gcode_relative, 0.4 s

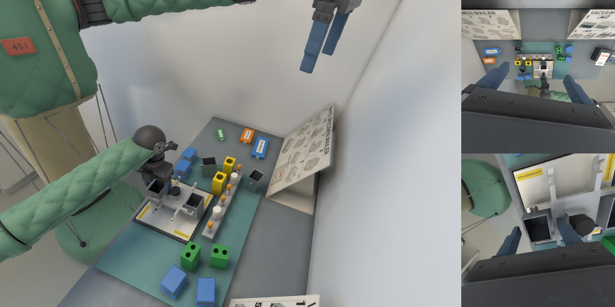R 574 25 97, -1 0 -100, 97 23 -1, 73. L 912 158 609, 0 0 -100, 0 -100 0, 110. Base. Camera 1001 -279 740, -35 64 -68, 82 56 11

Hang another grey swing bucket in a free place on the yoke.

T1 G91 G1 X0.7 Y3.1 Z37.5 A0.0 B0.0 C0.5 S72.5
